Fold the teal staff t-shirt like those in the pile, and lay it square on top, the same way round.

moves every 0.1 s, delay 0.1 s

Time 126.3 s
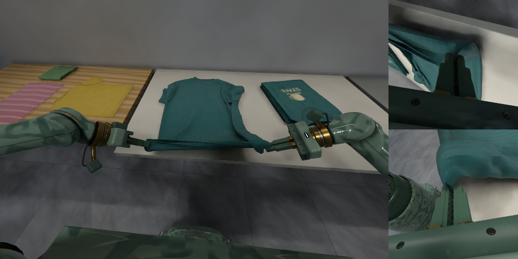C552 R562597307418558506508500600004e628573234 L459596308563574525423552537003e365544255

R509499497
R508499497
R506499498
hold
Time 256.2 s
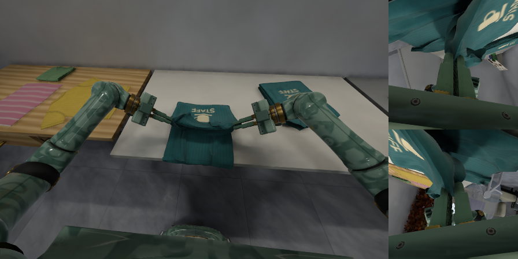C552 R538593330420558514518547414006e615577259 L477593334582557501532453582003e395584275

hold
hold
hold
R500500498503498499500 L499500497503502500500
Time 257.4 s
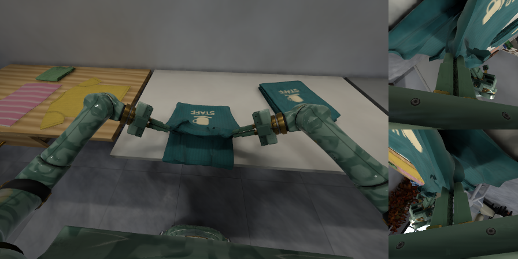C552 R537596321420557518534568435005e617581251 L475596325582557506544432558003e392588266

R499509484514493498500 L498509484514507500500
R499510484514493498500 L499511484513507500500
R499511484514494498500 L499512484513507501500e503512478
R499513483514494497500 L499513484514506501500
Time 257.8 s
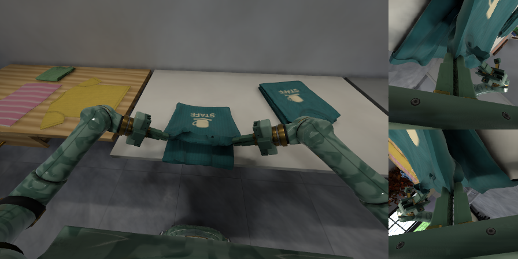C552 R536600315420556522542578455004e618583243 L474600318582556509549422538003e391592257

R499514484513494497500 L499513484514506501500
R499511487510495498500 L499511487511505501500
R499508491508497499500 L500509491508503500500
R500505495 L500505495504502500500
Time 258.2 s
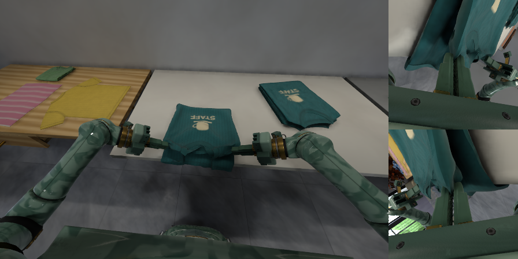C552 R536605309420555526548583472004e618586235 L474605313583555514552417520003e392596247

hold
hold
hold
hold
hold
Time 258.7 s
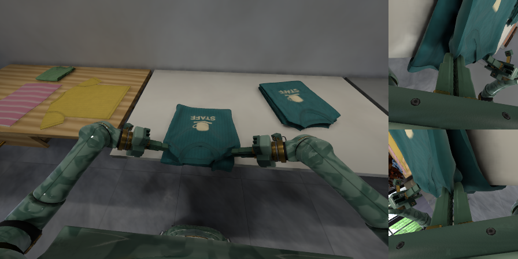C552 R536606308420554527548584474004e618587232 L474606312583554514552416518003e393597245

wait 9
R498501498501500499500 L500501497501500500500
R497502496 L499502495
R496503493502499500500 L499503492502500500500
R496504491502499500500 L499504490
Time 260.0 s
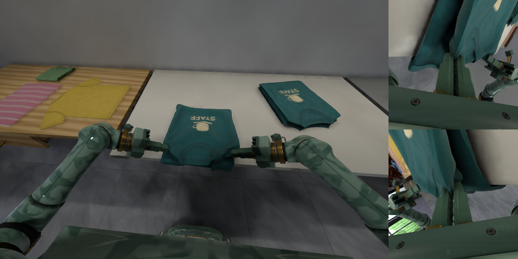C552 R535607307421555527549583475004e618587232 L474607311583554514552416517003e393597243

R497504490502500500500 L499505489502500500500
R498505490 L498505489502500500500
R499506490502501500500 L499506489502500499500
R499506491 L500506490502500499500
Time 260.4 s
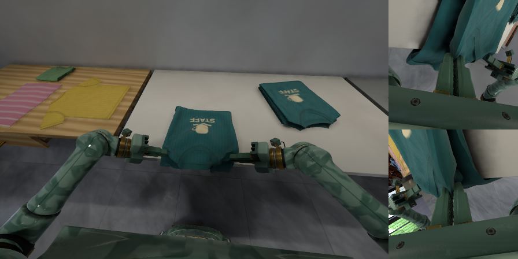C552 R534609304421554528549584477004e618588228 L473609307583554516552416515003e392598237

R500505493501500501500 L500505492
R500504495 L499504495
R500502497
L500501499
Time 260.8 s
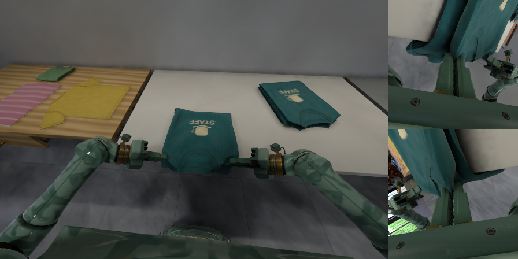C552 R534611301420553529548585478004e617588224 L473611303583553517551415514003e393598232

hold
hold
hold
hold
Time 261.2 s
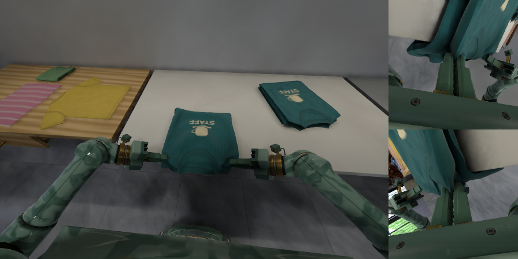C552 R534611300420553529548585478004e618588224 L473612303583553517551415514003e393599232

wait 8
R500496500 L500496500e502501500
R500492501 L500492500e500500502
R500487501 L500487501e496498506
R500484502 L500483502
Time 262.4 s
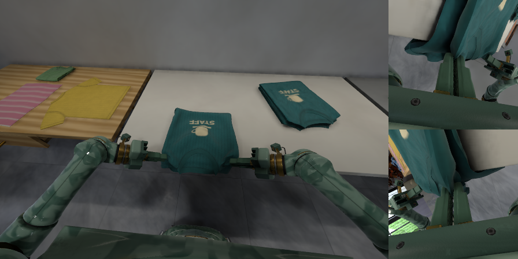C552 R534610301420553529548585478004e618588224 L473610303583553517551415514003e393599233

R500482503 L500482503
R500482503500501500500e502497507 L501482503499499499500
R500482504499501500500 L501482504
R500483504498501501500 L500482504499499499500
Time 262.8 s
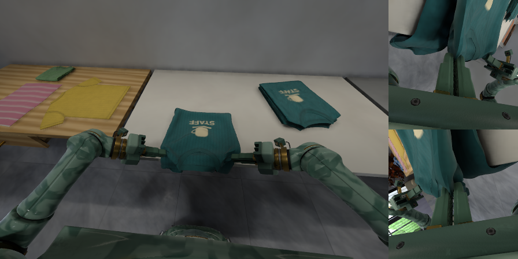C552 R534603301421553530548585478004e620585227 L473603304583553517551415515003e390596237

R500483501 L500482501499499499500
R500483497 L500483497499499500500
R500486492 L499486491
R499490489 L499490487
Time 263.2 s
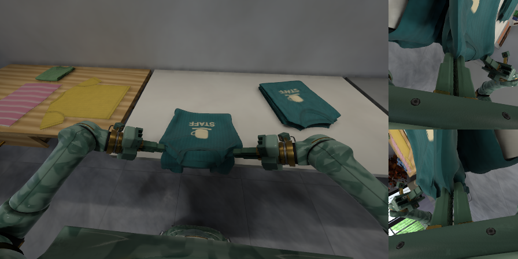C552 R534595302420553529547585475004e622583230 L473595305583553517550415517003e387593241

R499494489 L500495487e498499491
R499497491500500500500 L500498490e500501492
R500499495
R500500498
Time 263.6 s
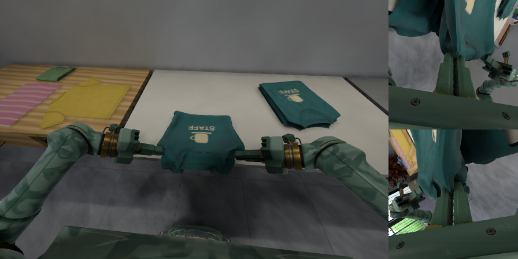C552 R533593298420553530547585475004e624580228 L473593300583553517550415517003e386592238

hold
hold
hold
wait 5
R500503498 L499503498
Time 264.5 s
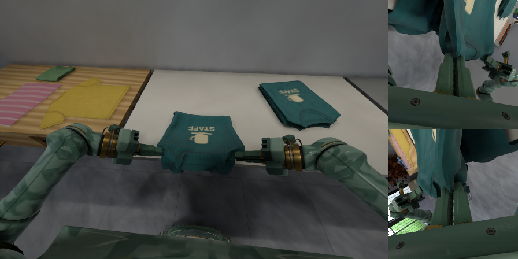C552 R533593297420553529547585475004e624580228 L473593300583553517550415517003e386592238

R500508496501501499500 L499508496501500500500
R499513494502501499500 L500513494502499500500
R499516492503501499500 L500516493503499501500
R500518492503501500500e494508481 L499518492503499500500
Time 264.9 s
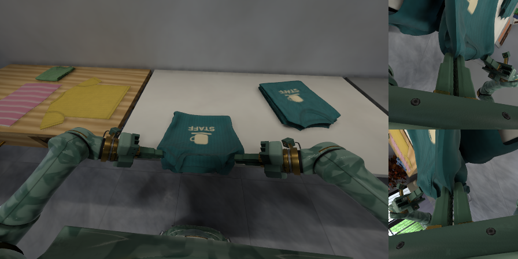C552 R533596296421553531548585476004e623581225 L473596298583553518550415516003e387593234

R499517492502501500500e493508481 L499518492502499500500
R499518493502502500500 L499519493502499500500
R499518494503502500500 L500519494503499500500
R500519495503501500500 L500519494503498499500e515508477
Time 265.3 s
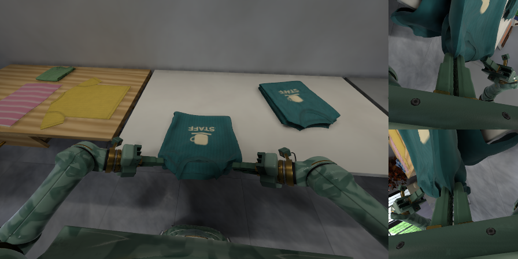C552 R533604293422552534547585478004e620585217 L472604296583552522550415514003e390596225

R500518495503501500500 L500518495e515508479
R500515496502501500500 L500515497502499500500e511505485
R500511498502501500500 L500511498502499500500
R500506499 L500506499
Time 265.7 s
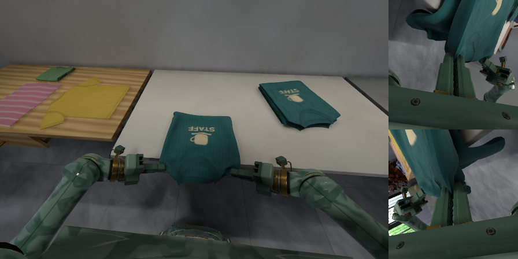C552 R533612291422550538546586480004e618587211 L472612294583550525549414512003e396599216

hold
hold
hold
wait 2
R500499500500500500514
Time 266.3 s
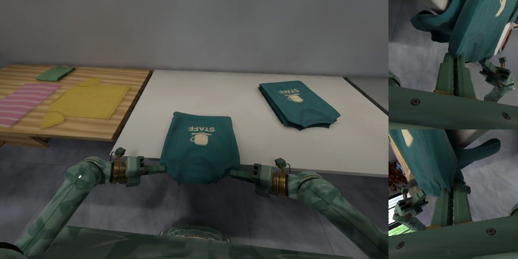C552 R533613291422550539546587481004e617587210 L472613294582550526549413512003e397599215

R500500500500500500509
R499500500500500500516
R500500500
hold
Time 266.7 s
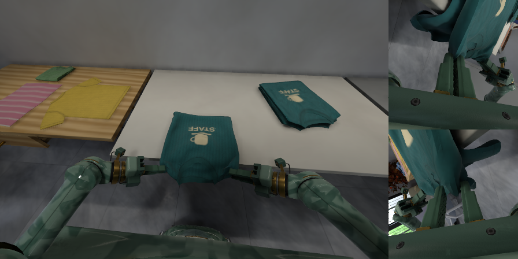C552 R533613291422550539546587481026e617587210 L472613294582550526549413512003e397599215

R501501499
R501500499500500500504
R502498498
R505497497500500500504
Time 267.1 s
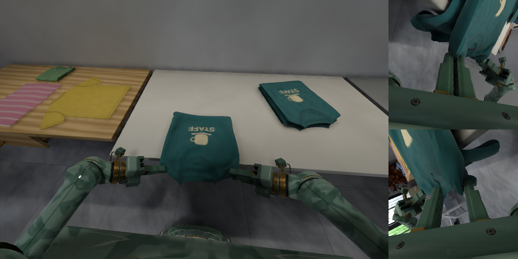C552 R533613291422550539546587481030e617587210 L472613294582550526549413512003e397599215

R507497497
R509496496500500500510
R512496494501501501500
R516497491501502502516e508483483
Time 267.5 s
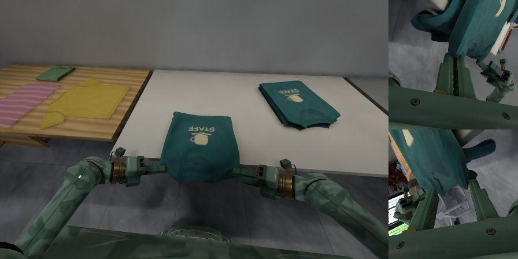C552 R537612289422550539546587481044e620583208 L472613294582550526549413512003e397599214

R517500490502505505500
R516503490503507507516
R513506491503509508500
R509508493504510508513
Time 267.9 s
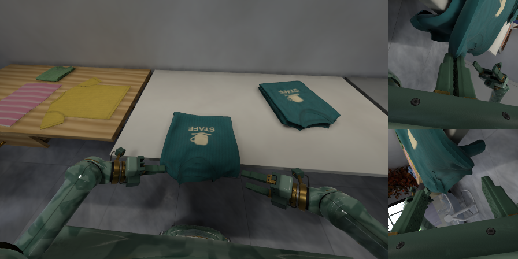C552 R544613285422542546538591481076e622577199 L472613294582550526549413512003e397599215

R505511495505509508500
R501513497505508508506
R499513498504506507500
R499510499503504505500e472516486
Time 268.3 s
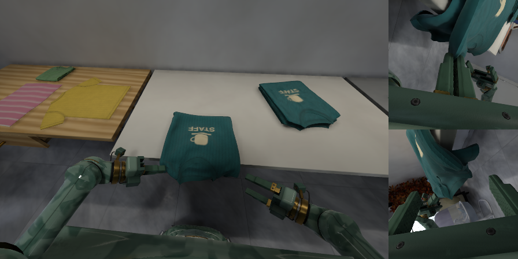C552 R546618283425530559524596483095e610582185 L472613294582550526549414512003e397599215

R500505500501502503500e482510492
Re494503498
hold
hold
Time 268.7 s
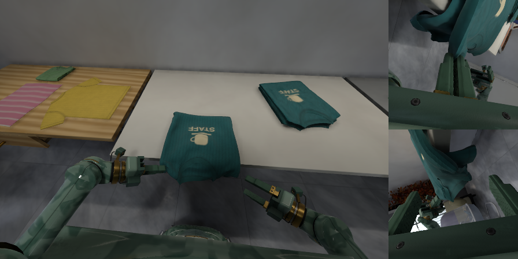C552 R546620283425526561520597484095e603586181 L472613294582550526549413512003e397599215

hold
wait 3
R499500500501500500503
R499500503503499498500
R499500507505498496500e494509505
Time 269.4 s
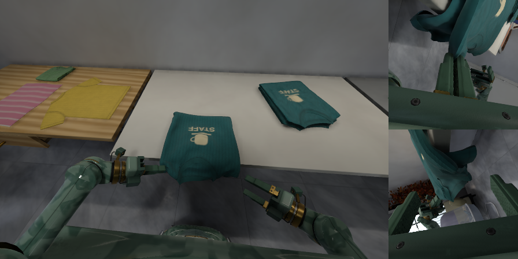C552 R546620284425525561520597485098e602587181 L472614294582550526549413512003e397599215

R499501512507496495500e488516508
R498501516509495494505e484520512
R497501518511495493500e482521514
R495501518511495493500e482520515
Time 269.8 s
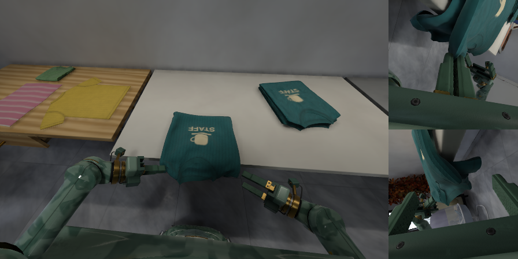C552 R545620289424525560529596498103e598592185 L472613294582550526549414512003e397599215

R493502518510496492500e486517517
R491501518510497492500e489514517
R491501515508497494500e487513514
R493501510505498496500e484511509
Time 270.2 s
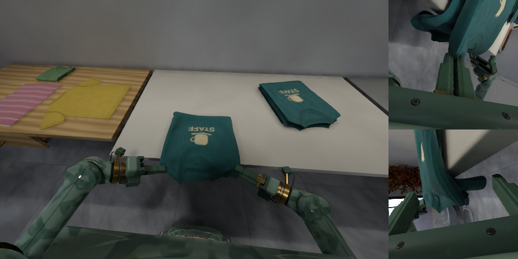C552 R542621297423524559539591514103e591600191 L472613294582550526549414512003e397599215

R496500505
R498499501501500499500
R500499500
hold
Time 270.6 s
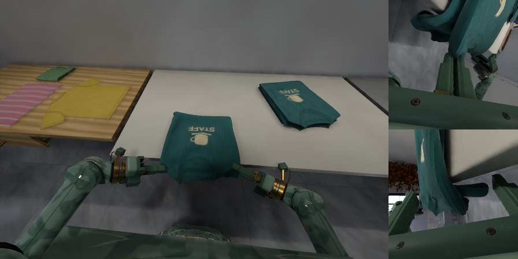C552 R540621299423524559541589518103e587603194 L472613294582550526549413512003e397599215

R500500500
R498500502
R495499504
R492498507500500501500
R489497508501500501500
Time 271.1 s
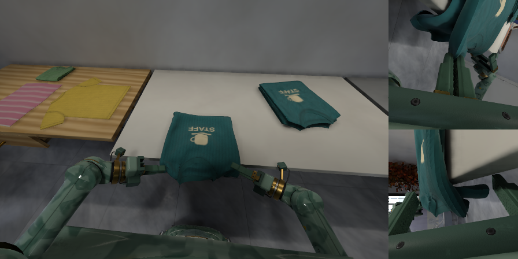C552 R539621300423524559542589518103e587604195 L472613294582550526549413512003e397599215

R487497507
R486498504500500501500
R485498502
R485498501499501501500
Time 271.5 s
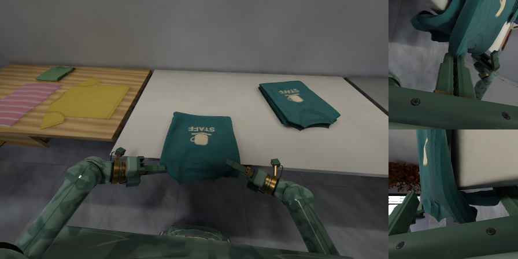C552 R534620303422523559540590518103e584606198 L472613294582550526549413512003e397599215

R486498498498501502500
R487498494497501502500
R489498491495501503500
R491497488495501503496e492498489
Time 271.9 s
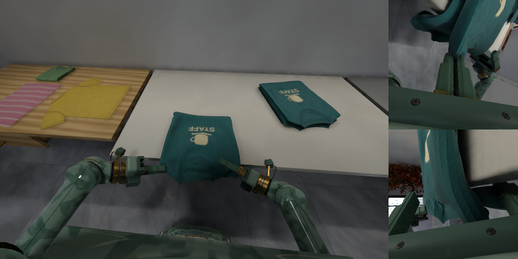C552 R528619302423522559538591515103e580607197 L472613294582550526549413512003e397599215

R495497486494502503500
R498496486494502503491
R500494487493502504500
R502492488492502504482
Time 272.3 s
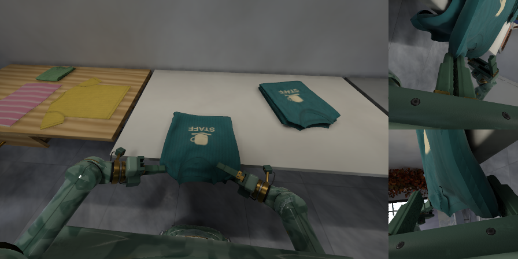C552 R525618297423524559534594506089e579605192 L472613294582550526549413512003e397599215

R503489491490502504500
R503488494489503504491
R503490497491503504500
R502493498494502503500
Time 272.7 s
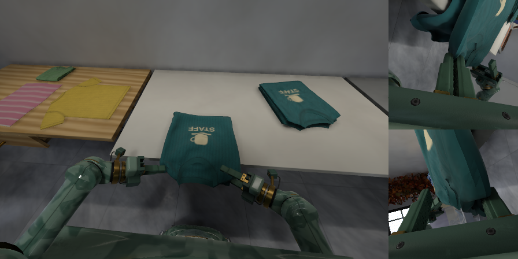C552 R526614293424528559528596491062e581603189 L472613294582550526549413512003e397599215

R501496499
R501498500499500500500
hold
hold
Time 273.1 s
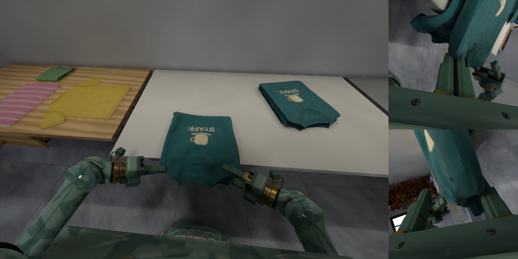C552 R527612292424529558525596485062e582603189 L472613294582550526549413512003e397599215

hold
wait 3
R500500503499500501496
R500502506498500501484
R501503506498501501500
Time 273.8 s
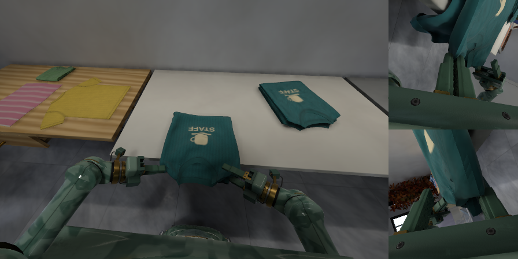C552 R527612293424529558525596484047e583603190 L472613294582550526549413512003e397599215

R502505505499501501486e496503503
R502505502
R502506500500500501488
R502506499
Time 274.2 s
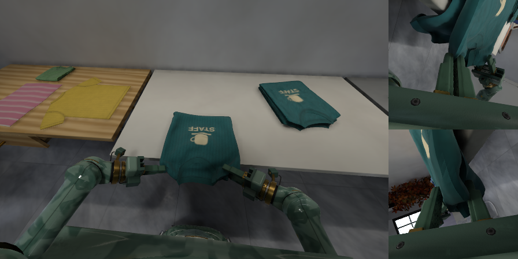C552 R528614295424529558523596483021e582604191 L472613294582550526549413512003e397599215

R502505498500500500493
R501504498
R501503499500500500493
R501503499499500500493
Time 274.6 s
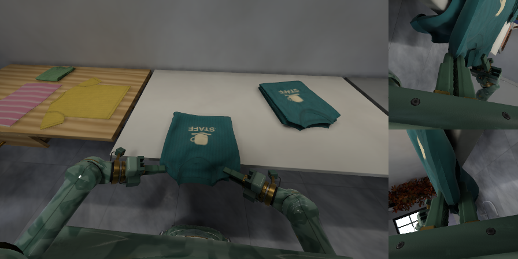C552 R528617294424529558523596483006e582603191 L472613294582550526549413512003e397599215

R502504499
hold
hold
hold
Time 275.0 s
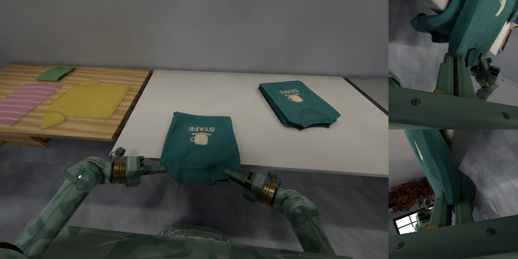C552 R529618294424529558523596482006e583603190 L472613294582550526549413512003e397599215

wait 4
L500500500500500500515
L500500500500500500523
L499500500
L499500499501500500504
L497499498
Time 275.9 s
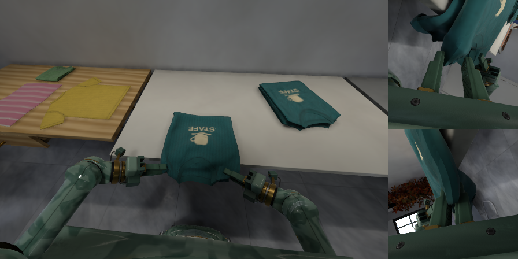C552 R529618294424529558523596482006e583603190 L472613294582550526549413512026e397599215

L494497498500500500504
L492496498
L490496497500500499513
L485496495501499498500
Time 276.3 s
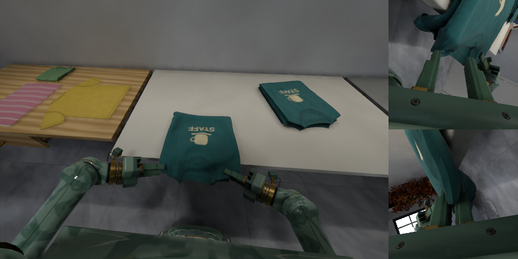C552 R529618294424529558523596482006e583603190 L470613293582550527549414512034e395598213

L481497494502498497518
L480502494503495495500e508494472
L482506496504493492517
L487509498506493492500
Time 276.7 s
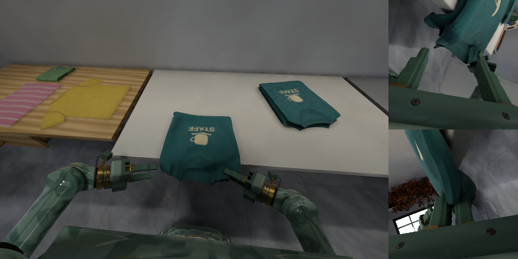C552 R529618294424529558523596482006e583603190 L462612291584545531544411511065e395594205

L493511501507494493511
L501512507509496495500
L507513512511499497509
L510511516512501498500
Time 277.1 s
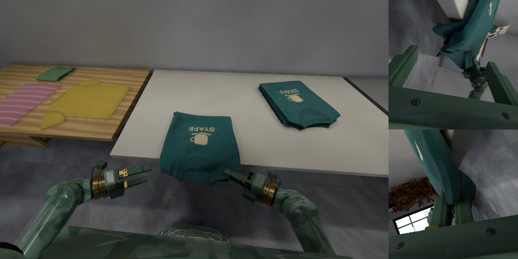C552 R529618294424529558523596482006e583603191 L459617292584532543534406505093e405596196

L510508518513501500500
L511506518512502503500
L512505517511503505500
L510503514509502505500
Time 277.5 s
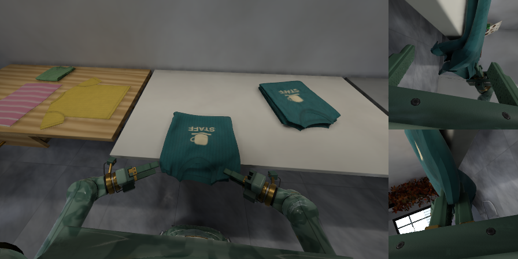C552 R529618294424529558523596482006e583603190 L463620299585524546534407486102e413603202

L508501510506501504503
L504500505503501502500
L501500501
hold
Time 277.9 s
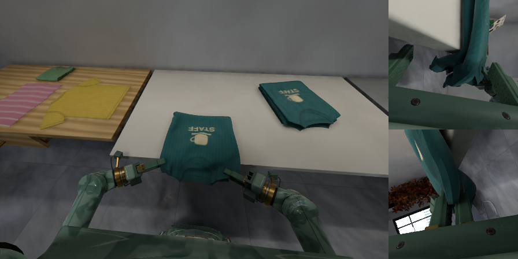C552 R529618294424529558523596482006e582603190 L467621304585524546538411476105e416606206

hold
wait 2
L503499502
L506498504
L509497506501500499500
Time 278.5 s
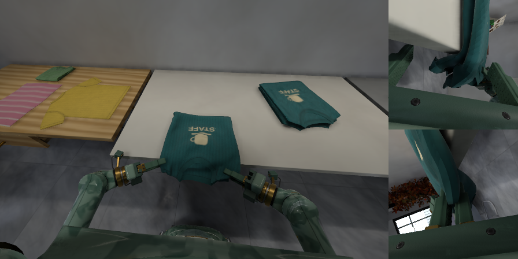C552 R529618294424529558523596482006e583603190 L468621304585524546538411476105e416606206

L512497506e511505506
L514498506
L515498505500500499500
L515498503
